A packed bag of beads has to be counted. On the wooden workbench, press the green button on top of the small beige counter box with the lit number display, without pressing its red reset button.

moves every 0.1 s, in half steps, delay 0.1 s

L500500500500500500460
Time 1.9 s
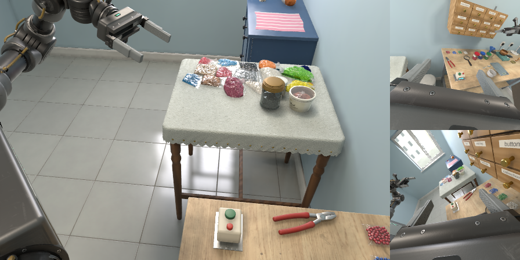C541 R552587277518528594591532473110e479585185 L477586424583533455453498412110e379605474

L507514490502498501460
L516534477502494504460
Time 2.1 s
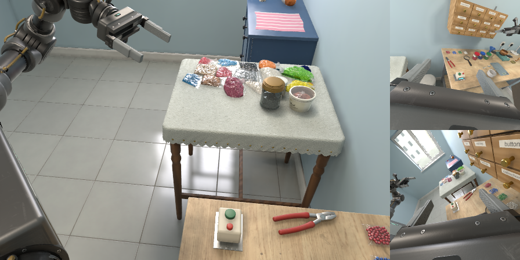C541 R552587277518528594591532473110e479585185 L477586424583533455453498412108e379605474

L531556461503492507460
L543572447503488510460
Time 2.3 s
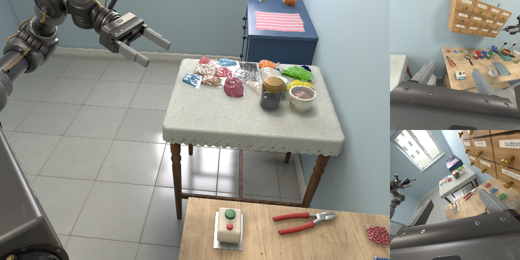C541 R552587277518528594591532473110e479585185 L480592420584535458456498410072e383607473

L548582436502486511460
L551582433502484511460
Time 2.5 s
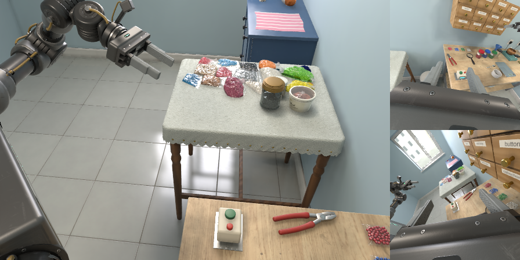C541 R552587277518528594591532473110e479585185 L484598415584538461459498409051e386608473

L551582433505484511460
L549582435505484511471e592490475
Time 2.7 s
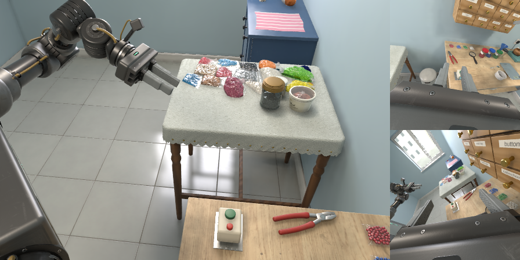C541 R553587277518528594591532473110e479585185 L490608407584543467465497406015e401610470

L548582433505486511500e586476473
L545582437505486511500e590478464
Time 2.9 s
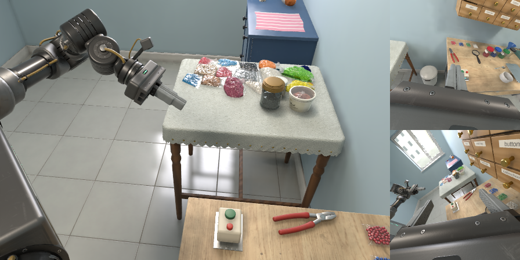C541 R553587277518528594591532473110e479585185 L494615402584545471469497405000e405610469

L545584437505486511500e596482456
L546586439503484512500e601488449
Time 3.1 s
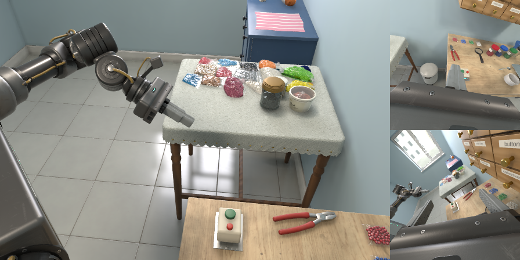C541 R552587277518528594591532473110e479585185 L499623395584549476474498403000e414607465

L545588441503484512500e597484444
L542590442503486510500e587498437
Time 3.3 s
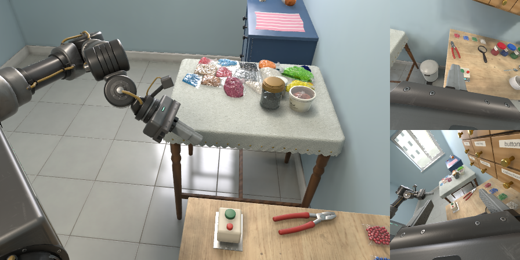C541 R553587277518528594591532473110e479585185 L505634387583554483481498402000e429606457

L540592445503488510500
L538596446503488510500
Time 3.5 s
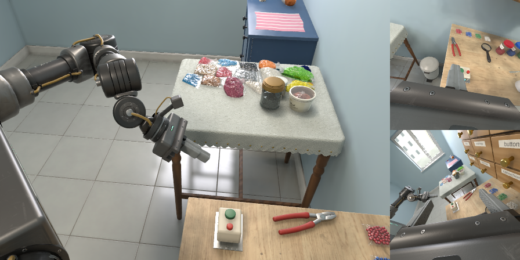C541 R553587277518528594591532473110e479585185 L509641383582555486484498401000e433606454

L537590452503488510500
L531586456503490507500
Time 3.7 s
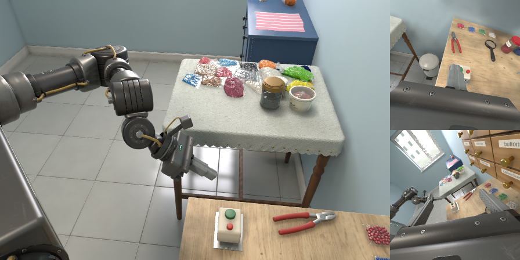C541 R553587277518528594591532473110e479585185 L513651377580558490488499401000e441610447

L524570466503492507500
L516554474502494504500
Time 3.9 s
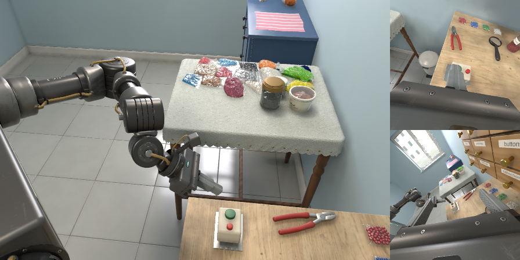C541 R553587277518528594591532473110e479585185 L516660373579561493492499400000e446616441

L509532487
L503516495500498500500
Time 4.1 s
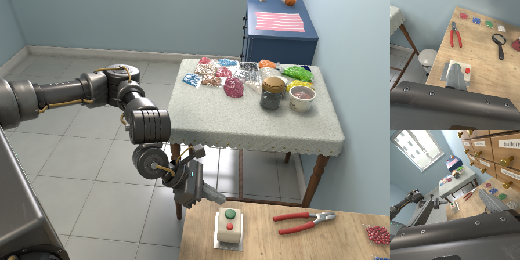C541 R553587277518528594591532473110e479585185 L517665371579562495494500400000e449620437

hold
hold
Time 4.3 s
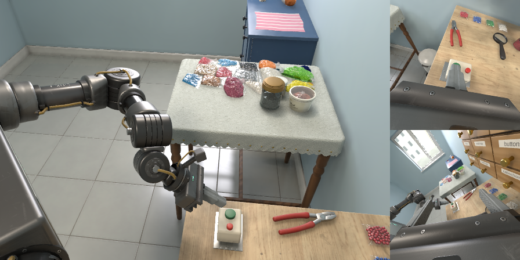C541 R553587277518528594591532473110e479585185 L518666371579562496494500400000e449622436

hold
L501500498
L505502496
L508502496
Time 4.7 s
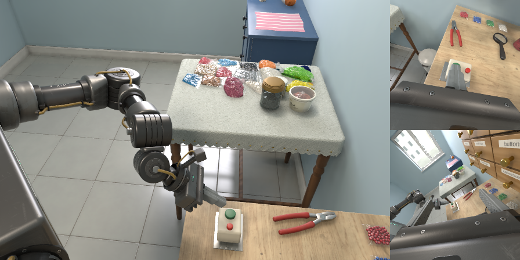C541 R553587277518528594591532473110e479585185 L518666371579562496494500400000e449622436

L510504497
L510504497
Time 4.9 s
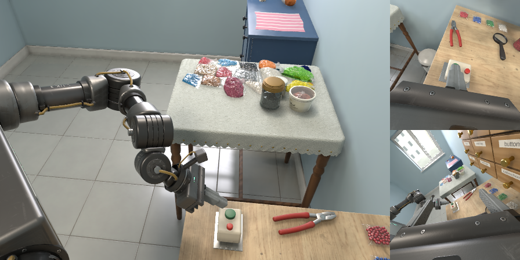C541 R553587277518528594591532473110e479585185 L519666370579562496494500400000e449622435

L510504497
L510502497
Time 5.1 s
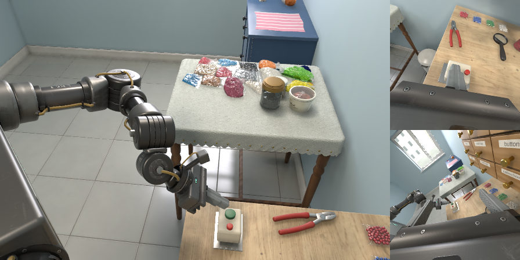C541 R553587277518528594591532473110e479585185 L520666370579562496494500400000e449623435

L508504496
L508504496
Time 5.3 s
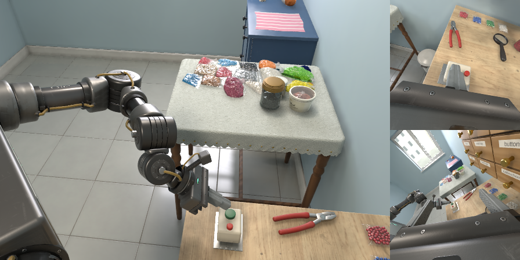C541 R553587277518528594591532473110e479585185 L521667370579562496494500400000e449623435

L508506496
L507506497
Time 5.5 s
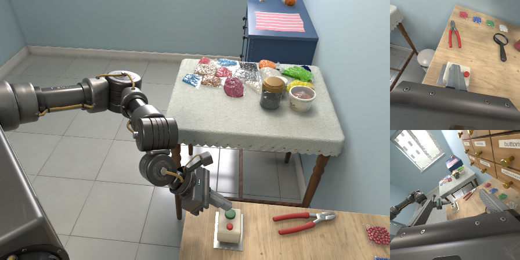C541 R553587277518528594591532473110e479585185 L522667369579562496494500400000e449623434

L506508499
L504508498
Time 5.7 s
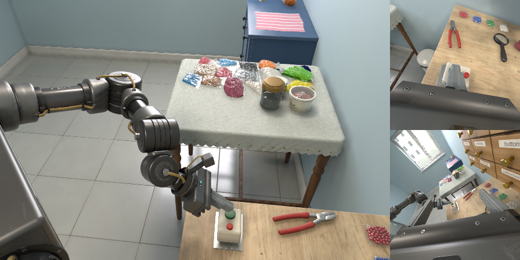C541 R553587277518528594591532473110e479585185 L522668369579562496494500400000e450624434

L503510500
L500510500
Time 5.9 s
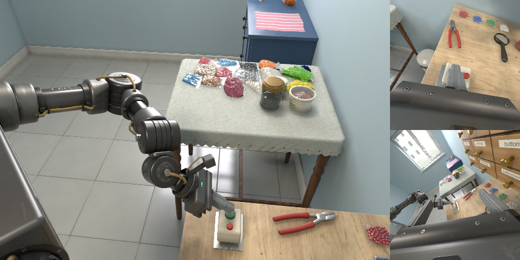C541 R553587277518528594591532473110e479585185 L523669369579562496494500400000e449625434

L499510502
L500510500
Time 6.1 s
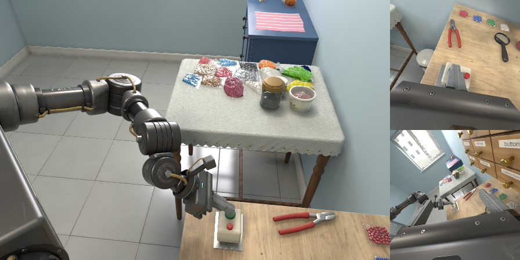C541 R553587277518528594591532473110e479585185 L523670369579562496494500400000e449626434

L500508500
L500508500
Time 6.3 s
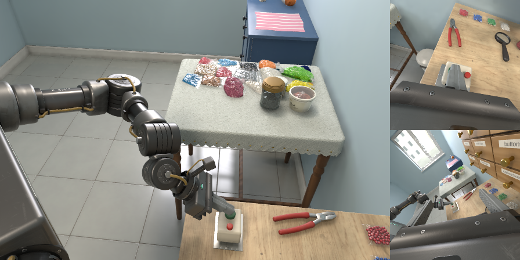C541 R553587277518528594591532473110e479585185 L523671369579562496494500400000e449626434

L499506502
L499508502
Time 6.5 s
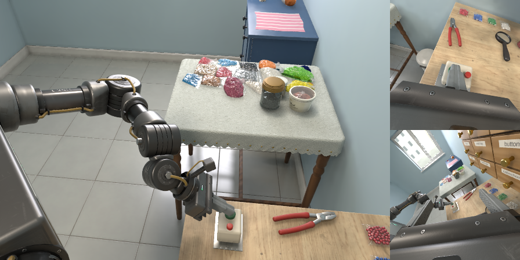C541 R553587277518528594591532473110e479585185 L523672369579562496494500400000e448627434

L499508502
L500510500
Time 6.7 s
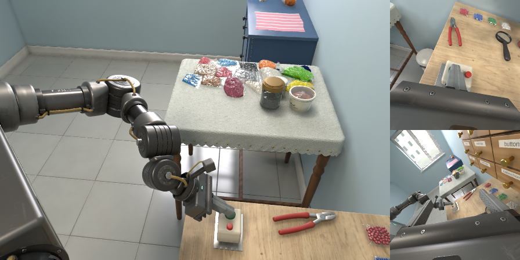C541 R553587277518528594591532473110e479585185 L523672369579562496494500400000e448627434

L500510500
L500500500
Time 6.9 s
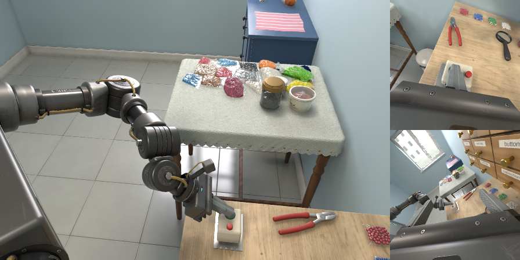C541 R552587277518528594591532473110e479585185 L523673369579561496494500400000e448628435

hold
hold
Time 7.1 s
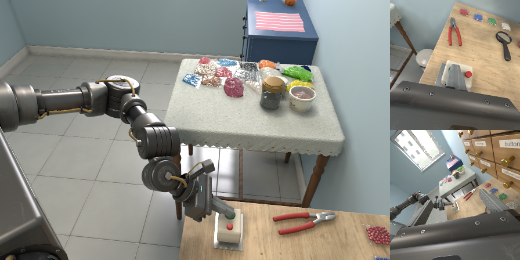C541 R552587277518528594591532473110e479585185 L523673369579561496494500400000e448628434

hold
hold
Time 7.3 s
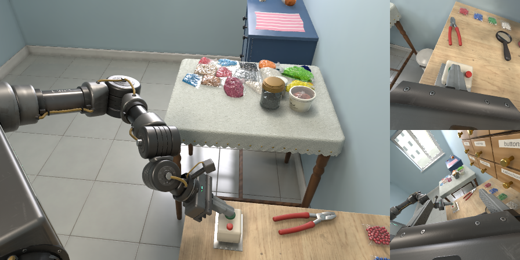C541 R553587277518528594591532473110e479585185 L523672369579561496494500400000e448627434

hold
L497488500
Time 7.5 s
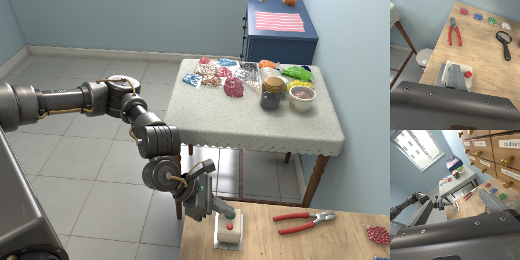C541 R552587277518528594591532473110e479585185 L523672369579561496494500400000e448627434

L494470501
L489452502
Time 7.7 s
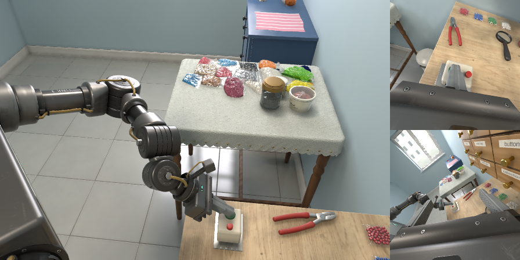C541 R553587277518528594591532473110e479585185 L523672369579562496494500400000e448627434

L480442500500500500540
L468434499500500500540e528410495
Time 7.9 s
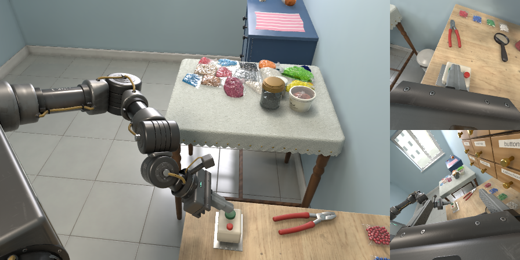C541 R553587277518528594591532473110e479585185 L522667369579562496494500400000e449624434

L460432501500500500540e528374495
L452432505502500501540e523350492
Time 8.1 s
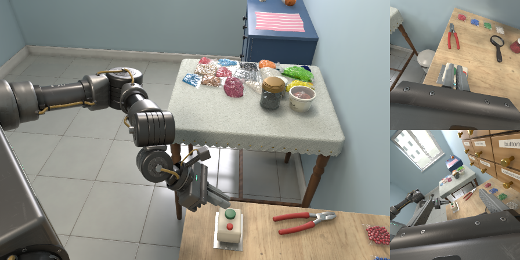C541 R553587277518528594591532473110e479585185 L519661369579561495494500400015e452617434

L448436504500500503540e513350485
L448444504500500503540e504352478
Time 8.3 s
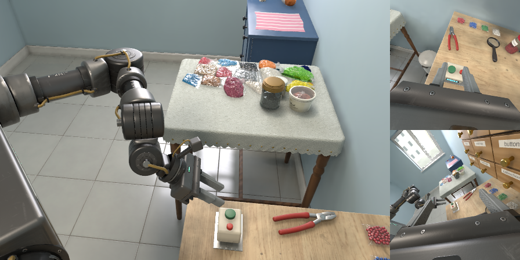C541 R553587277518528594591532473110e479585185 L514654369579561495494500400043e454603433

L452454505500500503540e495368472
L462466505500500500538e491396474
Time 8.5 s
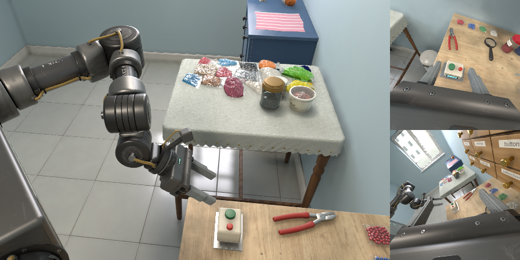C541 R553587277518528594591532473110e479585185 L509648369579562495494500400072e455588431

L473476503e491430481
L486490502e496464485
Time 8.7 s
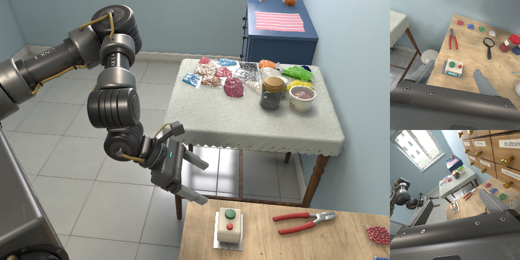C541 R552587277518528594591532473110e479585185 L505644370579561495494500400101e454576429

L494496501e498486496
L499500502500500503500e500498497
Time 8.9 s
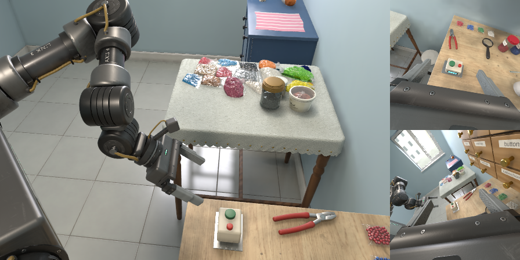C541 R552587277518528594591532473110e479585185 L503643370579561495494500400110e453572428

Le500502500
hold
